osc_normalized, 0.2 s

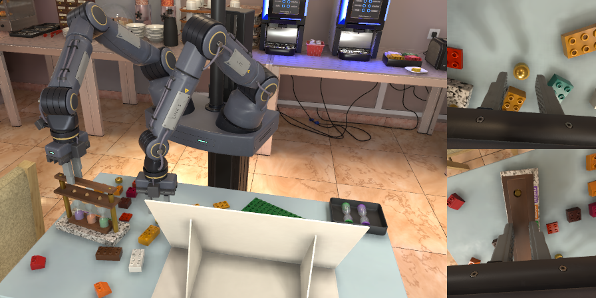R 589 -111 176, 0 0 -100, -99 -11 0, 19. L 465 75 50, 0 0 -100, -39 92 0, 38. Base. Camera 1158 632 742, -78 -39 -48, -46 89 3

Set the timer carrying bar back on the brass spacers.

[-0.001, 0.002, -0.017, 0.000, 0.000, 0.000, 1.00, 0.000, 0.000, 0.000, 0.000, 0.000, 0.000, 0.32, 0.000, 0.000, 0.000]
